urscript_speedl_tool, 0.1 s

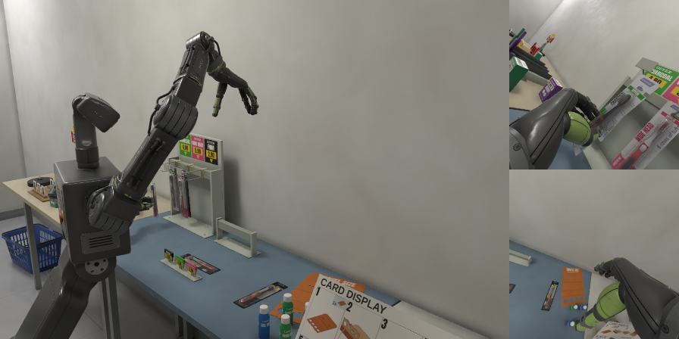R -67 211 1483, 0 100 0, 89 0 45, 96, tips 15 -12 123, 21 106 124, 4 106 125, -13 107 122, -28 104 102. L -489 730 2171, 85 2 53, 51 26 -82, 17, tips 15 -31 124, 21 -64 125, 5 -63 125, -13 -58 122, -27 -60 110. Base. Camera 863, 0 26 97, 100 1 0

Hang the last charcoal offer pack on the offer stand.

speedl(in_tool([0.000, 0.000, 0.000, 0.00, 0.00, 0.00]), a=5) # right
rq_move(0) # right
set_thumb([0.000, 0.000, 0.000]) # right
set_index([0.000, 0.000, 0.000]) # right
set_middle([0.000, 0.000, 0.000]) # right
set_ring([0.000, 0.000, 0.000]) # right
set_little([0.000, 0.000, 0.000]) # right
speedl(in_tool([0.000, -0.140, 0.099, 0.44, -0.01, -0.39]), a=5) # left
rq_move(221) # left
set_thumb([0.000, 0.000, 0.000]) # left
set_index([0.000, 0.000, 0.000]) # left
set_middle([0.000, 0.000, 0.000]) # left
set_ring([0.000, 0.000, 0.000]) # left
set_little([0.000, 0.000, 0.000]) # left
set_base([0.000, 0.000, 0.00])
